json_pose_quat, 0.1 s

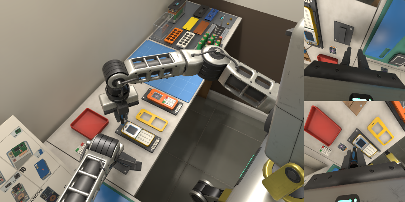R 504 37 111, 0 0 -100, -44 -90 0, 16. L 428 177 61, 20 -7 -98, -22 97 -11, 20. Base. Camera 160 307 759, 38 -48 -79, -76 -65 3
{"right": {"position": [0.504, 0.037, 0.111], "rotation": [0.002, 0.975, -0.223, 0.001], "gripper": 0.016}, "left": {"position": [0.428, 0.177, 0.061], "rotation": [0.094, -0.114, 0.988, -0.045], "gripper": 0.020}, "base": [0.000, 0.000, 0.000]}

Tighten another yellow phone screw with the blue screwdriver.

{"right": {"position": [0.504, 0.038, 0.111], "rotation": [0.000, 0.999, 0.034, 0.002], "gripper": 0.000}}
